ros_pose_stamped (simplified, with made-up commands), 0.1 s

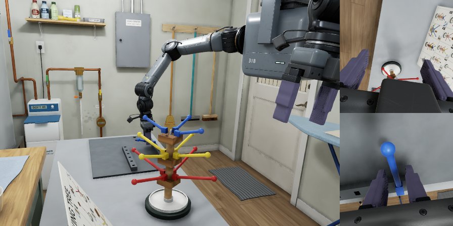R 361 -499 52, -8 2 -100, -24 -97 0, 32. L 521 413 434, 12 -9 -99, 98 -15 13, 94. Base. Camera 996 673 550, -54 -81 -24, -84 54 4
right_pose: {position: {x: 0.3609, y: -0.4993, z: 0.0520}, orientation: {x: -0.992, y: 0.123, z: 0.041, w: 0.006}}
right_gripper: {position: 0.0324}
left_pose: {position: {x: 0.5214, y: 0.4127, z: 0.4337}, orientation: {x: 0.757, y: 0.649, z: 0.017, w: 0.074}}
left_gripper: {position: 0.0940}
base: {forward: 0.0000, left: 0.0000, turn_left: 0.000}

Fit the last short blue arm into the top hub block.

right_pose: {position: {x: 0.3612, y: -0.4990, z: 0.0518}, orientation: {x: -0.992, y: 0.123, z: 0.041, w: 0.006}}
right_gripper: {position: 0.0004}
left_pose: {position: {x: 0.5214, y: 0.4124, z: 0.4336}, orientation: {x: 0.757, y: 0.649, z: 0.017, w: 0.074}}
base: {forward: 0.0001, left: -0.0002, turn_left: 0.000}
